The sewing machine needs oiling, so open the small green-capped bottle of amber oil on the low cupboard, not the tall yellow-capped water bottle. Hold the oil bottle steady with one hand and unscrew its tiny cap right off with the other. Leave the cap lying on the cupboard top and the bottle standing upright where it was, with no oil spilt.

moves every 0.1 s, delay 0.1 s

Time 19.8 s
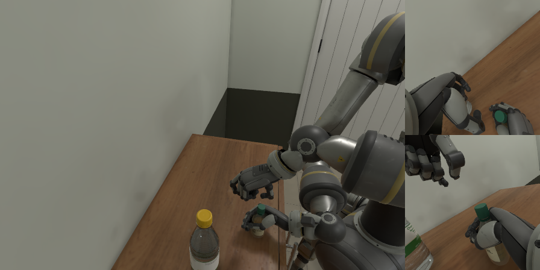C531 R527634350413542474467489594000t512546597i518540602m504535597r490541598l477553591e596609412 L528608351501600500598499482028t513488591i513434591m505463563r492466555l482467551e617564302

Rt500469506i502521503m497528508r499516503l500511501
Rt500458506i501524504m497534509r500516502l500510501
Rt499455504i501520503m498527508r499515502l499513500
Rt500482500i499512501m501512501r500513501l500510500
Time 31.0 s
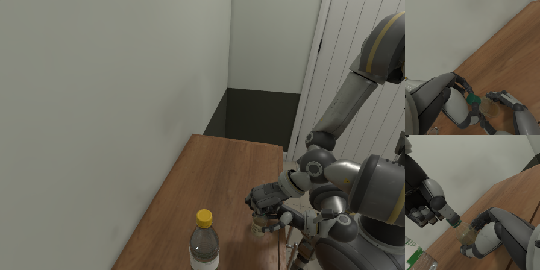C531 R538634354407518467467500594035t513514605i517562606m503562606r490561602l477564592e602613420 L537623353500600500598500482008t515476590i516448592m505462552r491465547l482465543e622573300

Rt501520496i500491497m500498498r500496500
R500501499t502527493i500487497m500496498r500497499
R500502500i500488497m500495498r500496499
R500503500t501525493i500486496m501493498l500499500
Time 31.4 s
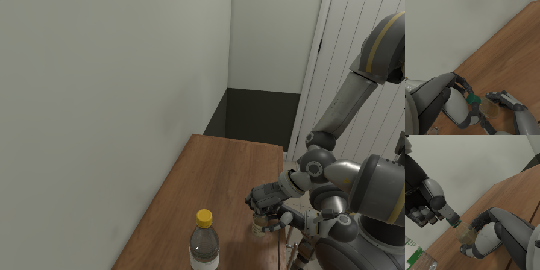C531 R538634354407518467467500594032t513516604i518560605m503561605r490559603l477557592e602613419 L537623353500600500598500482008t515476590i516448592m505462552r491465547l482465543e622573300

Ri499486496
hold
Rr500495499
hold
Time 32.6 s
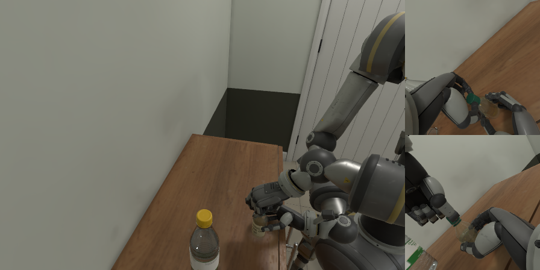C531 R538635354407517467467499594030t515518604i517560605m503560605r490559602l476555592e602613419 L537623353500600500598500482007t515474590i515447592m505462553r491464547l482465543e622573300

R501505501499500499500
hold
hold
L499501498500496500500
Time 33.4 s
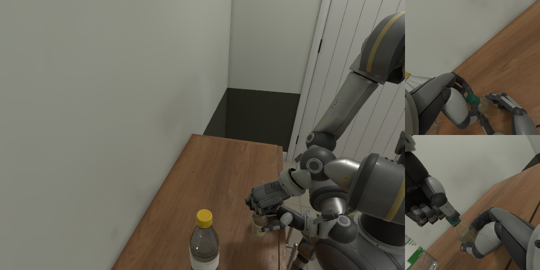C531 R538635354407517467466500594030t514518604i517560605m503560605r490559602l476554592e602613419 L537623353500600500600500491007t513474590i515447592m505462553r491464547l482465543e622574301

L499501499500490500500
L499501499500490500500
L499501498499490500500
L499501498499490500500
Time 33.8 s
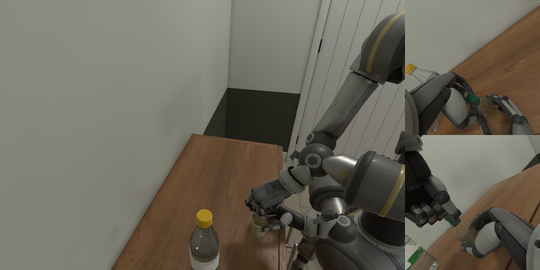C531 R538635354407517467466500594030t514518604i517560605m503560605r490559602l476554592e602613419 L537623353500600500600500505006t512473590i516447592m505462553r491464547l482465543e622576303

L499501498500490500500
L499501498500490500500e497499504
L499501498500490500500
Rt505551468m501482493 L498501498500490500500
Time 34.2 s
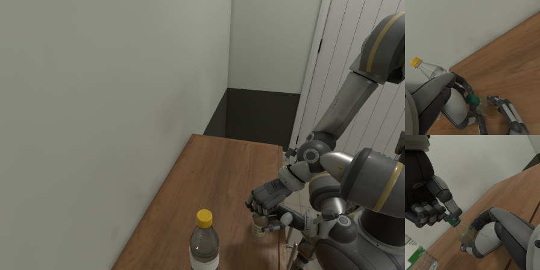C531 R538635353407517467466500594030t514517604i517560605m503560605r490559602l476554592e602613419 L537623353500600500598500518006t510473590i516447592m505462553r491464547l482465543e621576305

L499501498500491500500
L499501498500494500500
hold
Rt505551468l501497499 Lt512472478
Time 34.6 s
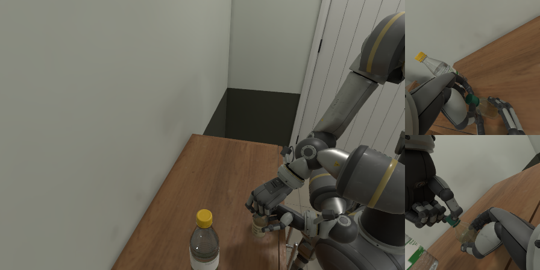C531 R538635353407516467466500594030t513517604i517560605m504560606r490560602l476555592e602613419 L537623353500600500596500529006t509473590i516447592m505462553r491464547l482465543e620577307

hold
L499501498500498500500
L499501498500495500500
L500501497499491499500
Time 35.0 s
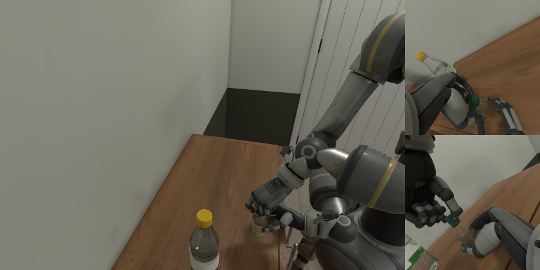C531 R538635353407516466466500594030t513517604i517560605m504560606r490560602l477554591e602613419 L537623353499600500596500530006t509473590i516447592m505462553r491464547l482465543e620577307

L500501497499489499500
L499501498500490500500t513472477i507529475
L499501498500493500500
hold
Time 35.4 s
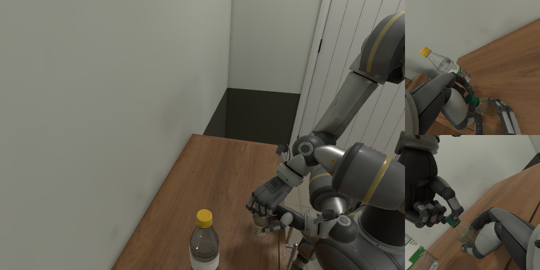C531 R538635353407516466466500594030t513517604i517560605m504560606r490560602l477554591e602613419 L537623353500600500591500541006t508473590i516447592m505462553r491464547l482465543e619578310

hold
L500501496500495500500
L500501496500491500500
L499501497500489499500
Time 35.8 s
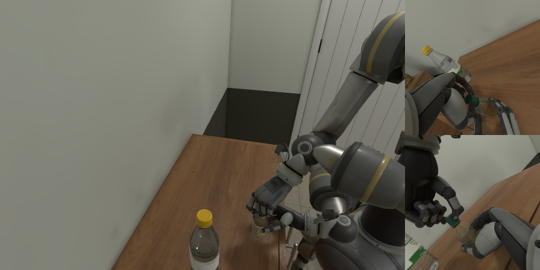C531 R539635353407516466465500594030t512517604i517559605m504560606r490560602l477554591e602613419 L537623353500600500590500544006t508473590i516447592m505462553r491464547l482465543e619578310

L499501497500489499500
hold
L500501496499496500500
hold
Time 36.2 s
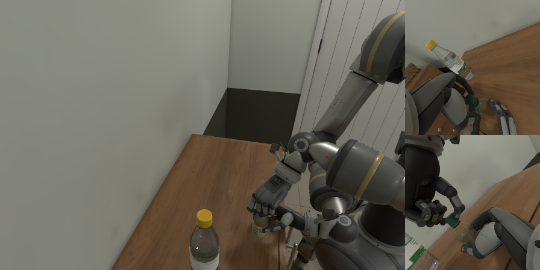C531 R539635353407516466465500594030t512517604i517559605m504560606r490560602l477554591e602613419 L537623353500600500584500554006t509473591i516447592m505462553r491464547l482465543e618579313

hold
L500501497500507500500t512476485i504525482
R500507502 L500501497500513500500t505491496i501510496
R500507502 L500501496500509499500t499500500i500499500
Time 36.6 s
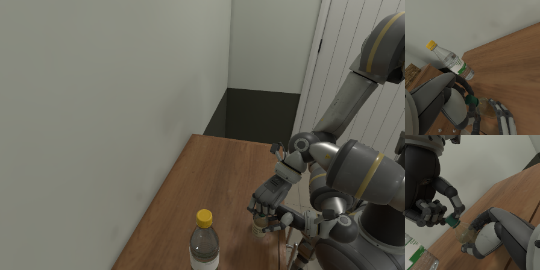C531 R539635353407516466465500594030t512517604i517559605m504560606r490560602l477554591e602613419 L537623353499600500586501550006t509473591i516447592m505462553r491464547l482465543e619579312

L499501497500505499500t499500499e501496494
Rt507552467l499498500 L498501499500517500500t499500500
L498501500500533500500t499500499i499498500
Rr500492498l499500500 L498501500500540500500t499502499i500497500e507488476
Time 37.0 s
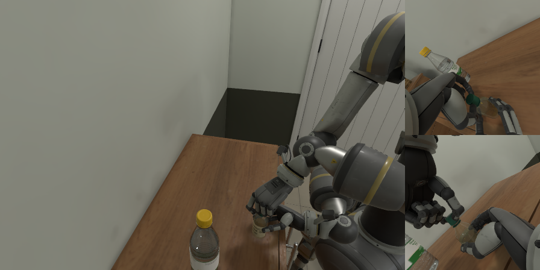C531 R538635353407516467466500594030t514517604i517559605m504560605r490559602l477553591e602613419 L538623353500600499594500533009t509475591i516446592m505462553r491464547l482465543e620577308

Rt505551468l500502501 L498500500501538500500t500507499i499494499m500501503r500501502l500501502
L498499500501524500500t503510500i499493500m500501506r500501503
Rl501501500 Lt504506500i498495499m500501506r500503504l500502505
Lt504501500i499498500m500500505r500501505l500500503
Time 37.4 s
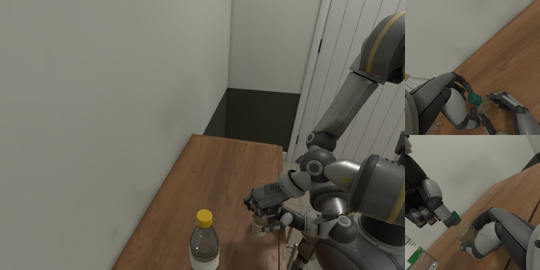C531 R539635354407517467467500594029t515518604i517560606m504560605r490559602l476554592e602613419 L537623353500600500599500484017t509482590i515441592m505463556r491465549l482466544e622573300

Lm500500504l500500502
Rl500498500 Li500501500m500500503r500500504l501500503
R500506500503500499500 L501501499t501498500i500503499
R500506499505500499500 L501501498t501499500i500501500l500500501
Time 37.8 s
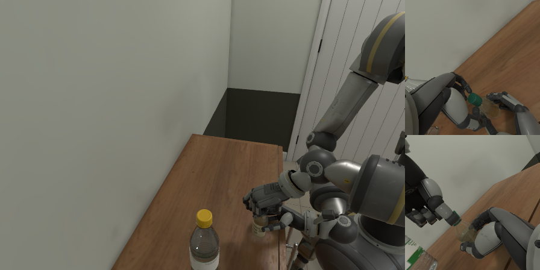C531 R539635354407517467467500594029t515518604i517560606m504560605r490559602l477553592e602613419 L537623353500600500598500483019t513483590i514439592m505464562r492466554l482467548e622573300

Rt503551468l500501500 L500501498l500500501
R500506500501500499500 L500501499500501500500
hold
hold
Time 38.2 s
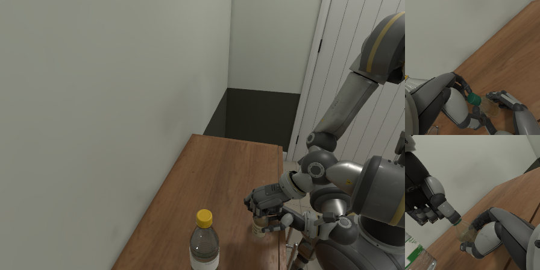C531 R538635353407518468467496594029t515518604i517560605m504560605r490559602l477553592e602613418 L538624352500600500598500482018t514482590i514440592m505464562r492467555l482467550e623573299

Rt503551468i499468486l500499500
hold
hold
Ri497469487
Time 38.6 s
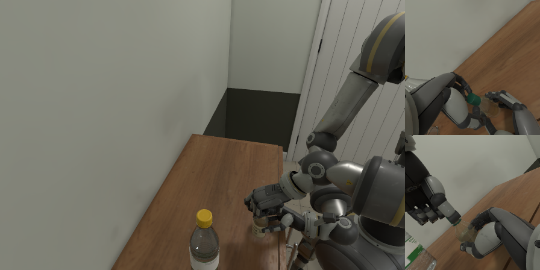C531 R539635353407518468467496594029t515517604i520559606m504560605r490559602l477553592e602613418 L538624352500600500598500482018t514482590i514440592m505464562r492467555l482467550e623573299

L499500501t500499500i500502500
Lt500495500i500505500
hold
Li500505500
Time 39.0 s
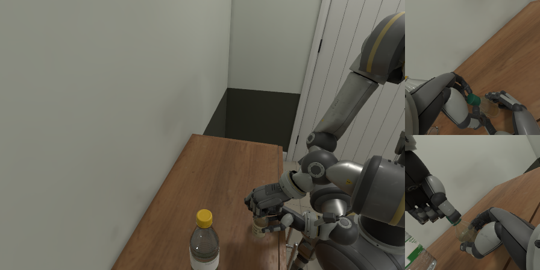C531 R539635353407518468467496594029t515518604i518560606m504560605r490559602l477553592e602613418 L538623352500600500598500482015t514481590i514442592m505464562r492467555l482467550e623573299

L499501500i501505500
Lt501498500i501505500
Rt502551469i498468486 Lt501500500
Lt501490496i502511494m500500499r500500499l500500499
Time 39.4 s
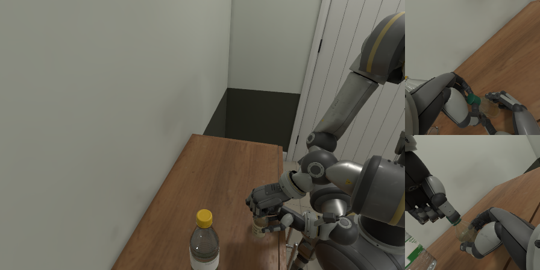C531 R539635353407518468467496594029t515518604i518560606m504560605r490559602l477553592e602613418 L537623352500600500598500482009t514477590i515447592m505464562r492467555l482467550e623573299

Lt502479488i504520485m500500497r500500498l500500498
Lt504471481i506525478r500500497l501500498
Lm500500497l501499498
Lt504473483i506525480m500500497r500500498l501499498
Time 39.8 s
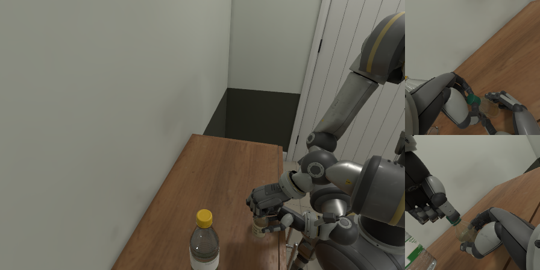C531 R539635353407518468467496594029t515518604i519560606m504560605r490559602l477553592e602613418 L537624352500600500598500482007t515476590i515448592m505464560r492467554l482467548e623573299

Lt503478487i505523484r500500498
Lt502482490i504519487m500500497r500500498l500500498
Rt501551469i497469486l501500500 Lt503480488i505521485r500500498
Lt502483491i504518489l500500499
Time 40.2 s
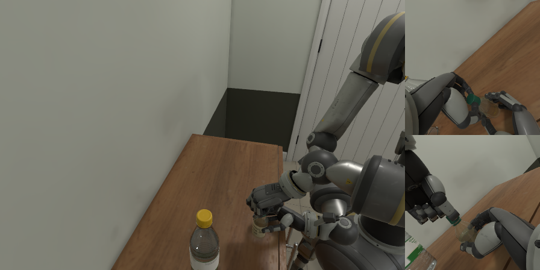C531 R539635353407518468467496594029t515517604i519560606m504560605r490559602l477553592e602613418 L538623352500600500598500482007t514475591i515448592m505463557r492467551l482466546e623573299

Lt500494497i501507497m500500501r500500501l500500501
Lt500501500i500500501
Rl501498499 Li500499500
Lt500501500
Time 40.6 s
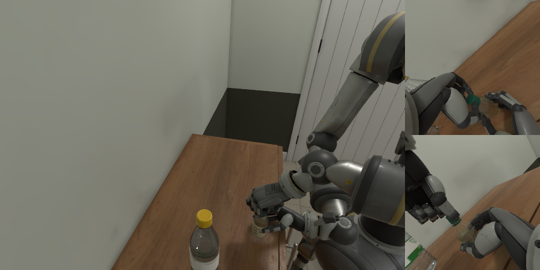C531 R538635353407518468467496594030t514517604i519560606m504560605r490559602l478553592e602613418 L538623352500600500598500482007t514475591i515448593m505464556r492467551l482466546e623573299

Lt500501500i500499500
Lt500503500i500497500
Lt499506500i499493499m500500502r500500501l500500501
Li499495499m500500504r500500502
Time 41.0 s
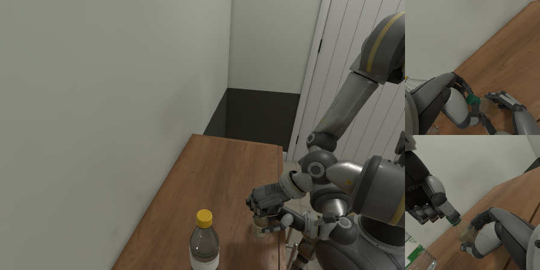C531 R539635353407518468467496594030t514517604i519560606m504560605r490559602l478552591e602613418 L538624352500600500598500482010t514477591i515446593m505463557r492467551l482466546e623573299

Lt500501500m500500504l500500501
Lt500498500m500500503r500500502l500500501
L499501499i500501500m500500502l500500501
Lr500500502l500500501
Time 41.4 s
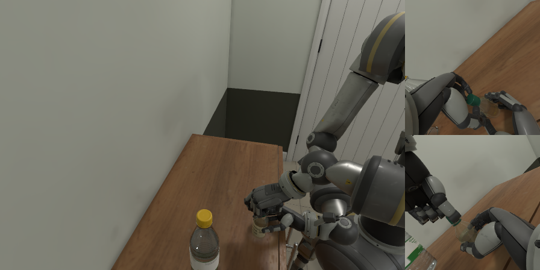C531 R539635353407518468467496594030t514517604i519560606m504560605r490559602l478552591e602613418 L538624352500600500598500482016t514481591i514441592m505464561r492467553l482466548e623573299

Ll500500501
L499500499l501501502
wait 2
L500501499
hold
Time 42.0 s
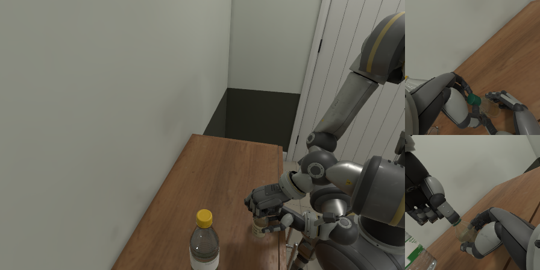C531 R539635353407518468467496594030t514517604i519560606m504560605r490559602l478552591e602613418 L537624352500600500598500482014t514480591i514442592m505464562r492467556l482467550e623573299

L499501499
Lt500498500i500502500
Lt501495500i501505500
Li501505500
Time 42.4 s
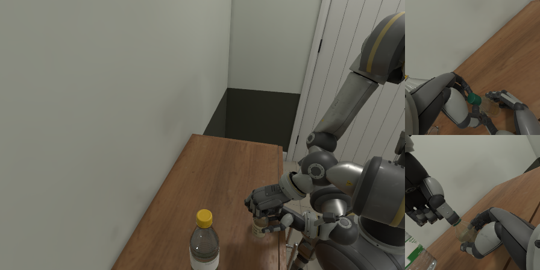C531 R539635353407518468467496594029t514517604i519560606m504560605r490559602l478552591e602613418 L537624352500600500598500482013t514479591i514443592m505464562r492467556l482467550e623573299

Li501505500
Lt500502500i500505500
Lt500502499i500501499
Lt501489494i502511493m500500499r500499499l500500499
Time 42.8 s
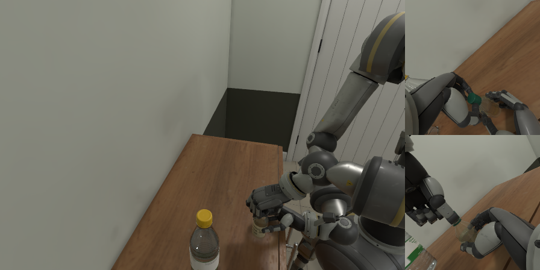C531 R539635353407518468467496594029t514517604i519559606m504560605r490559602l478552591e602613418 L537624352500600500598500482009t514477591i515448592m505464562r492467556l482467550e623573299

Lt503477487i505520485m500500497r500500498l500500498
Ri497468486 Lt505471481i507525478r500500497
Lm500500497l501500498
Lt505471480i507527477m500500497r500500498l501500498
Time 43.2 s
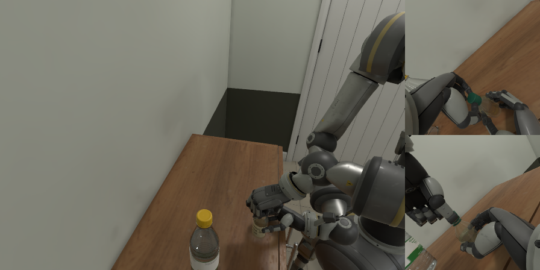C531 R538635353407518468467496594030t514518604i519560606m504560605r490559602l478552591e602613418 L537624352500600500598500482007t514475590i515448591m505464559r492467553l482467548e623573299

Lr500500498
Lm500500497r500500498l500500498
Lt503477486i505523483
Lt501492496i502509496m500500501r500500501l500500501
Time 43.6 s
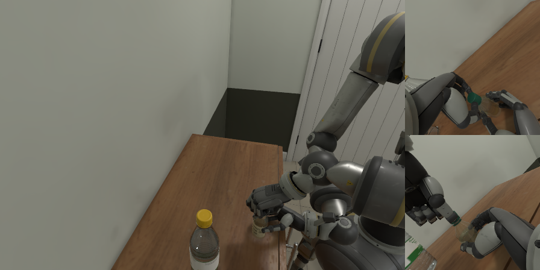C531 R538635353407518468467496594030t514518604i518560606m504560605r490559602l478552591e602613418 L537623352500600500598500482006t514474591i515448592m505464556r492467551l483467546e623573299

Rt501551469i498468485m500482492l499500500 Lt500501500i500500499
Li500499500
Lt500501500
Lt500501500i500499500
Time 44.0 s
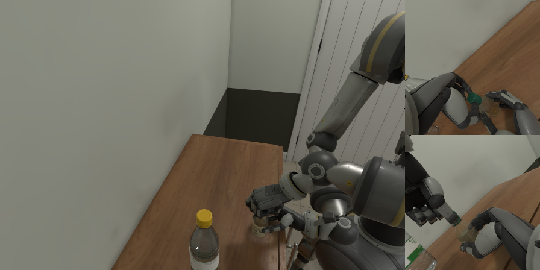C531 R538635353407518468467496594029t514518604i519560606m504560605r490559602l477552591e602613418 L537624351500600500598500482008t514476591i515447592m505464557r492467552l482467547e623573299

Lt500503500i499497500
Lt500505499i499495499
Lt500505499i499496500
Lt500502500m500500501r500500501
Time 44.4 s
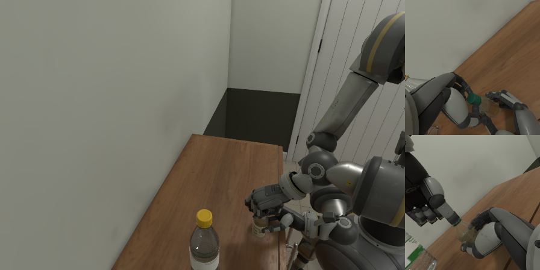C531 R538635353407518468467496594029t514518604i519559606m504560605r490559602l477552591e602613418 L537624352500600500598500482014t514479590i514443592m505464557r492467552l482467547e623573299

Lt500499500m500500503l500500501
L500500500m500500504r500500502
L500500501l500500501
Rm500482493r501491498l501499500 Lm500500502l500500501
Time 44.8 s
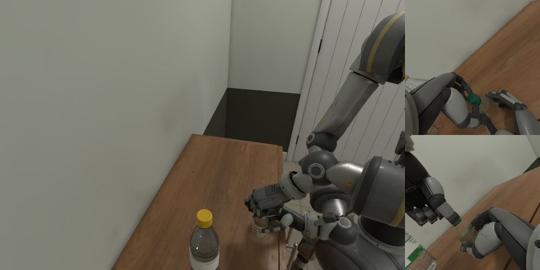C531 R538635353407518468467496594029t514518604i519559606m504560605r490559602l477552591e602613418 L538623352500600500598500482015t514480590i514442592m505464560r492467554l482467548e623573299

Lr500500501l500500502
Lt500499500i500502499m500500501
Lt501495501i501505500
L499501500t501495500i501505500
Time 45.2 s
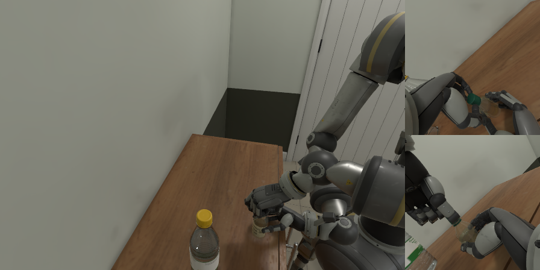C531 R538635353407518468467496594029t514518604i519559606m503560605r491559602l478552591e602613418 L538623352500600500598500482013t514479590i514443591m505464562r492467555l482467550e623573299

Li501505500
Lt500502500i500505500
Lt500497498i500505497
Lt502484492i503516490m500500498r500499499l500500498
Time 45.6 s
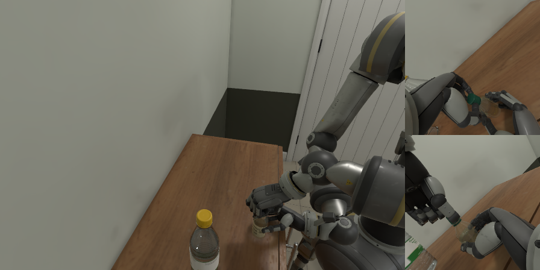C531 R538635353407518468467496594029t514518604i519559606m503560605r491559602l478552591e602613418 L537623352500600500598500482009t514477591i515448592m505464562r492467555l482467550e623573299

Lt504473483i506523481m500500497r500500497
Lt504471481i506525479l501500498
Lt504470479i506526478m500500497r500500498l501500498
Lt504474483i506524482m500500497r500500498
